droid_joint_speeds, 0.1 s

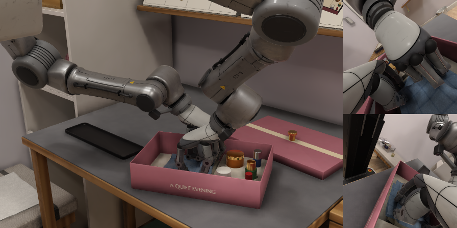R joints 48 58 -94 104 103 -30 -74, 418 -231 31, -1 1 -100, -29 96 1, 16, tips 16 34 134, 26 67 135, 7 67 135, -11 44 71. L joints 29 -1 -65 74 14 -48 6, 508 -191 32, 12 5 -99, -42 91 -1, 16, tips 16 -34 134, 25 -67 136, 7 -67 135, -11 -44 71. Torso joints 924. Base. Camera -328 -889 595, 66 65 -37, 69 -72 -3

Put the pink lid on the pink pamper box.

[0.22, 0.38, -0.01, 0.59, -0.20, -0.06, 0.43, 0.84, 0.000, 0.000, 0.000, 0.000, 0.000, 0.000, 0.000, 0.000, 0.000, 0.000, 0.000, 0.000, 0.12, 0.12, 0.11, 0.56, 0.11, -0.52, 0.05, 0.84, 0.000, 0.000, 0.000, 0.000, 0.000, 0.000, 0.000, 0.000, 0.000, 0.000, 0.000, 0.000, -0.001, 0.000, 0.000, 0.00]
